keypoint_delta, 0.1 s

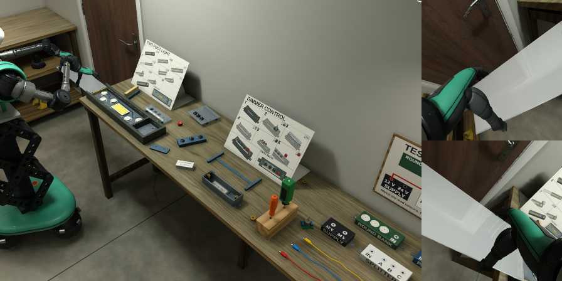R -760 1320 2235, 0 100 0, 75 0 66, 96, tips 15 -22 117, 21 115 119, 4 114 121, -13 115 117, -28 106 101. L -926 1320 2423, 2 100 0, -75 1 -66, 96, tips 14 22 118, 21 -114 119, 4 -114 121, -12 -114 118, -28 -105 102. Base. Camera 2232, 1 62 78, 100 -2 0

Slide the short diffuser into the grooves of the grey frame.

R507500494500501500500501500t498503501i500495502m500495501r500498501l500501499 L507498494500501500500500500t498494502i500507502m500505501r500502501l500499499 B500500500
